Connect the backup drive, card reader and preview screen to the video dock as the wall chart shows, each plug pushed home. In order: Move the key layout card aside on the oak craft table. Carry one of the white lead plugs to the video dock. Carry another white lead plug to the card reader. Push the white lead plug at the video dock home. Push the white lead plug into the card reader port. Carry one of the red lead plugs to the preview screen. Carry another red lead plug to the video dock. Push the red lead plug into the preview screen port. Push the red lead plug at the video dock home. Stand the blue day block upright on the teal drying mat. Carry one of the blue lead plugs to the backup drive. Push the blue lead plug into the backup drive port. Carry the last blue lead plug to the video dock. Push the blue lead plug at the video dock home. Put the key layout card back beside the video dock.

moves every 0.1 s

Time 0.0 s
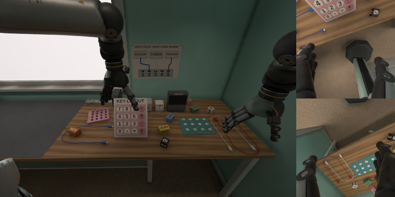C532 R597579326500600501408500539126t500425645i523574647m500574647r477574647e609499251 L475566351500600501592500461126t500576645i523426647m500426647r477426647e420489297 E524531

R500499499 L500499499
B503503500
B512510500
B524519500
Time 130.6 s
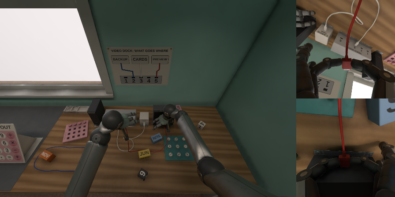C545 R533688374494598521401497483018t500480628i523578645m500515631r477578645e565624279 L468643345498586551408518465016t500520629i523422645m500486631r477423646e437636245 E500544

Rm500501500
R499500499t500499500i500502499m500501500r500502499
R499500497500503501500t500495501i500503499m500505500r500504498
R498500495501504502500i500512493m500507500r500512494
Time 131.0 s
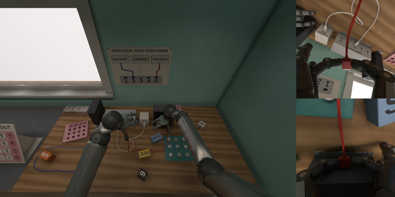C545 R533688373493597521401496485023t500477629i523580644m500518631r477579644e565624278 L468643345498586551408518465016t500520629i523422645m500486631r477423646e437636244 E500544

R498500493501505502500t500495501i500516490m500506499r500515492
R499500491501507502500t500498500i500516490m500503499r500519488
R499500491502507503500i500513491m500500499r500512492
R500500492502506503500t500501500i500509493m500499500r500509493
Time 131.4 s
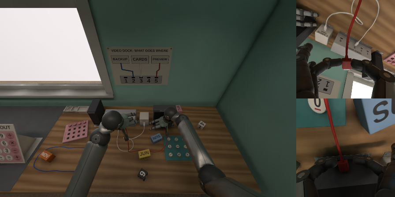C545 R532689370491597524400492494030t500474629i523598633m500522630r477598633e565627273 L468643345498586551408518465016t500520629i523422645m500486631r477423646e437636244 E500544

R500500492501505503500r500505496
R499500494501504502500t500502500i500504497
R499500496501502501500t500502500
Rt500502500r500501499
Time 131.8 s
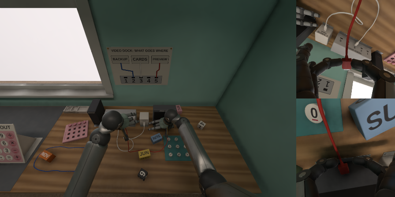C545 R532689368490596526401490499028t500476629i523603629m500521630r477602630e565629269 L468643345498586551408518465016t500520629i523422645m500486631r477423646e437636244 E500544

hold
hold
R502499500501497500500
R503500500503494500500
R503501500504493500500
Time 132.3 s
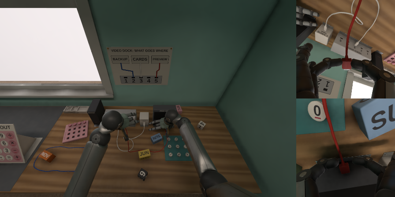C545 R532689369489596527401490495026t500477629i523603629m500521630r477603629e566629269 L468643345498586551408518465016t500520629i523422645m500486631r477423646e437636244 E500544

R503501500504493500500
R502500500502495500500
hold
hold
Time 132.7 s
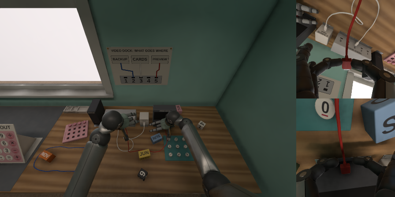C545 R533690369487595529401490487026t500477629i523603629m500521630r477603629e568630268 L468643345498586551408518465016t500520629i523422645m500486631r477423646e437636244 E500544

hold
Rt500501500m500498500
Rt500505500m500495500
Rt500508500m500492500
Rt500510500m500495500
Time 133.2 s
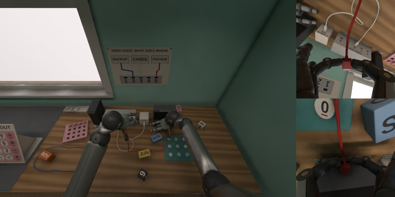C545 R533690369487595529401490487017t500481629i523603629m500516631r477603629e568630268 L468643345498586551408518465016t500520629i523422645m500486631r477423646e437636244 E500544

Rt500503500m500495500
Rt500502500m500496500
Rt500502500
Rt500503500
Rt500501499m500497499
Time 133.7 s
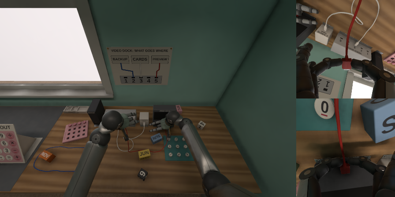C545 R533690369487595529401490487008t500486630i523603629m500511630r477603629e568630268 L468643345498586551408518465016t500520629i523422645m500486631r477423646e437636244 E500544

Rt500504497i500497502m500491496r500496504
Rt500507495i500494505m500487493r500494505
Ri500494505r500494505
Rt500501501i500503498m500505502r500502498
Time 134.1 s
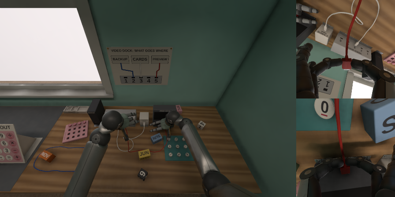C545 R533690369487595529401490487001t500488628i523598633m500506628r477598633e568630268 L468643345498586551408518465016t500520629i523422645m500486631r477423646e437636244 E500544

Rm500506503
Rm500506503
R500499501m500504502
R499499503500501500500m500501500
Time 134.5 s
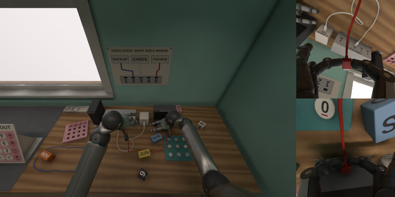C545 R533690369487595529401490487006t500488629i523602630m500512631r477602630e568630269 L468643345498586551408518465016t500520629i523422645m500486631r477423646e437636244 E500544

R498498503499504500500t500500501m500499500r500501499
R496496502497507500500m500498499
R495496503496508500500
R496496505497506500500t500501500
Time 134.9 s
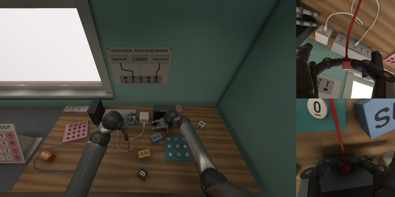C545 R532689370489596526401490496006t500487630i523602629m500511631r477602629e565629271 L468643345498586551408518465016t500520629i523422645m500486631r477423646e437636244 E500544

R498496507499504500500
R498496508
R498497509
R497496511
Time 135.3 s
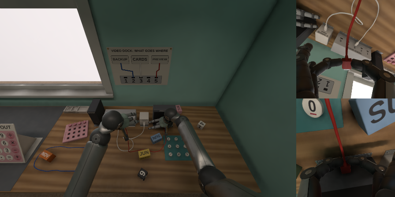C545 R532689371491596525400490500006t500487629i523602629m500511630r477603629e565628273 L468643345498586551408518465016t500520629i523422645m500486631r477423646e437636245 E500544

R497495512
R497494514t500502500
hold
hold
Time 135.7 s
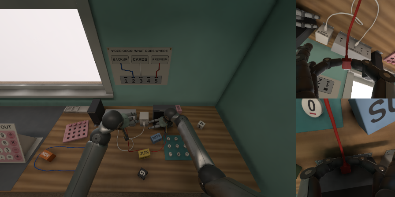C545 R532689372491596525400491500006t500487629i523602629m500511630r477603629e565628275 L468643346498586551408518465016t500520629i523422645m500486631r477423646e437636246 E500544

R497495511m500500501
R498495508
R498496504
R499497501
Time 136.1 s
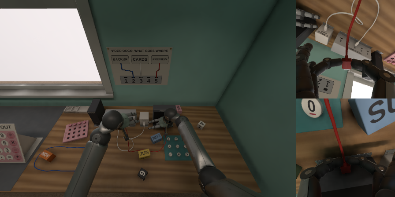C545 R532689371491596526400490501006t500487629i523602629m500511631r477603629e565628273 L468643346498586551408518465016t500520629i523422645m500486631r477423646e437636245 E500544

R499498499
R499498497
R499498497
hold
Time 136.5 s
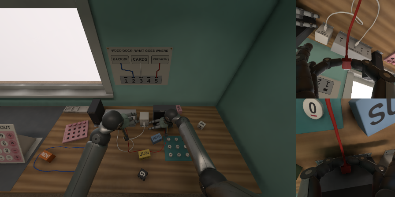C545 R532689369490596526401490500006t500487630i523602629m500511631r477603629e565629270 L468643345498586551408518465016t500520629i523422645m500486631r477423646e437636244 E500544

Rt500502499
Rt500503498
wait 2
R499499500
R499498501
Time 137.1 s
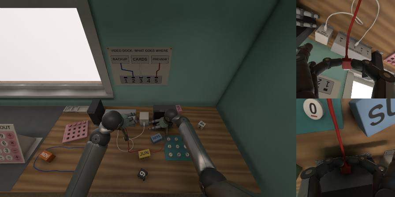C545 R532689369490596526400490500005t500488629i523602629m500511631r477603629e565629271 L468643345498586551408518465016t500520629i523422645m500486631r477423646e437636244 E500544

R499498502t500502498
R499498503
R499498503
R499498504
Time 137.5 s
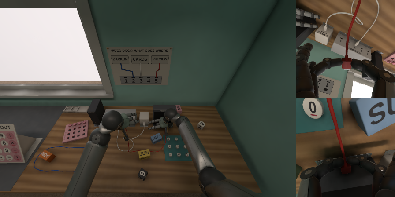C545 R532689370490596525400490500005t500488628i523602629m500511631r477603629e565628272 L468643345498586551408518465016t500520629i523422645m500486631r477423646e437636244 E500544

R498497506
R498496508
R498496510
R497495512t500501500m500500499
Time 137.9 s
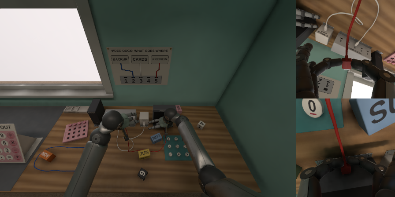C545 R532690371491596525400490500005t500488628i523602629m500510631r477603629e565628273 L468643345498586551408518465016t500520629i523422645m500486631r477423646e437636245 E500544

R497494513
R497494514
R497494514t500501501
R497494511t500500501
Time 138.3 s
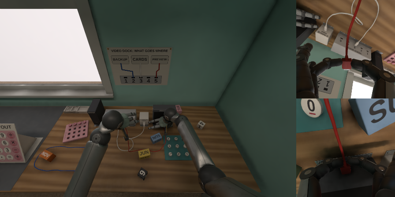C545 R532690372491596525400491500005t500488628i523602629m500510630r477603629e565628275 L468643346498586551408518465016t500520629i523422645m500486631r477423646e437636246 E500544

R498494508t500501500i500499501m500497498r500498502
R499495505t500503499i500495504m500494497r500495505
R499496501t500504498i500494505m500492496r500494505
R499497499i500494505r500494505
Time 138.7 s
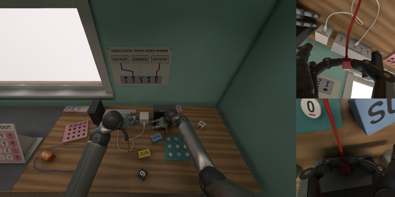C545 R532689370491596526400490500002t500487628i523598633m500507628r477598633e565628272 L468643345498586551408518465016t500520629i523422645m500486631r477423646e437636245 E500544

R500497497i500494505m500496498r500494505
R500497497t500504499i500494505m500498499r500494505
Rt500503500i500493505m500500501r500493505
Rt500502500i500499501r500498501
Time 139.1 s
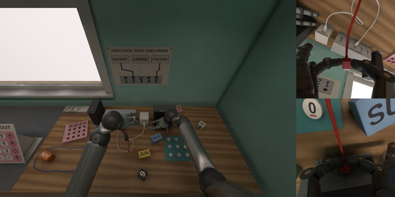C545 R532689369490596526401490500002t500487629i523591639m500507629r477591639e565629270 L468643345498586551408518465016t500520629i523422645m500486631r477423646e437636244 E500544

Ri500502498r500502498
Ri500504497r500503498 Li500493497r500493496
Ri500504496r500502498 Li500485491r500485491
Ri500502498m500500501r500502498 Li500485491r500485491
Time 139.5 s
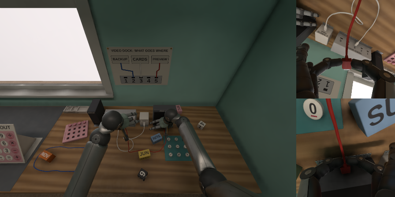C545 R532689369490596526401490500003t500487629i523594636m500508630r477593637e565629270 L468643345498586551408518465016t500520629i523414641m500486631r477414641e437636244 E500544

Ri500503498r500503497 Li500485490r500485491
Ri500503498r500505497 Li500487491r500487491
Ri500503498r500504497 Li500490492r500489491
Ri500503497m500500499r500503498 Li500493494
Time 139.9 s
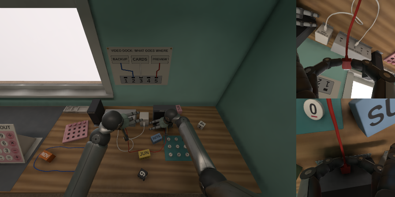C545 R532689369490596526401490500003t500487629i523597634m500508631r477598633e565629270 L468643345498586551408518465016t500520629i523399630m500486631r477399631e437636244 E500544

Li500497497
Rr500502498
Rt500502500i500504496
hold
Rr500501499
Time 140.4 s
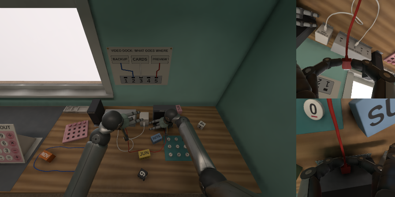C545 R532689369490596526401490500003t500488630i523597634m500509630r477600631e565629270 L468643345498586551408518465016t500520629i523397628m500486631r477397628e437636244 E500544

Ri500505496
Rt500501499i500504497m500500501
Rt500494505m500508506r500501499
R499499499t500477513i500503497m500524513r500502499
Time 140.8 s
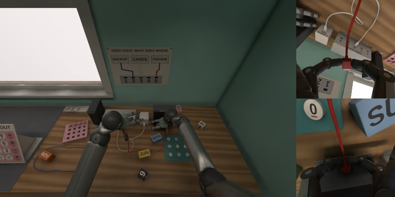C545 R532689369490596526400490500005t500487630i523600632m500510632r477600631e565629270 L468643345498586551408518465016t500520629i523397628m500486631r477397628e437636244 E500544

Rt500461515i500503497m500540515r500503498
R500498499m500535510 L500500499500500501500
R500494497t500476504m500523504 L502503502499502502500
R500489495m500510500 L504507505498505503500
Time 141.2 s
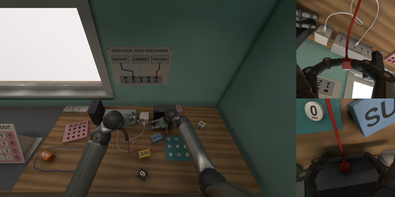C545 R532687368490596526400490500082t500450646i523603629m500549647r477603629e565629270 L469644346497587550407516467016t500520629i523397628m500486631r477397628e437636245 E500544

R501480493 L506513509496509505500
R502472489502500499500t500498499 L507519514494513507500
R504464485504501497500 L507527519492517508500
R505459482505501495500 L506533521491519509500
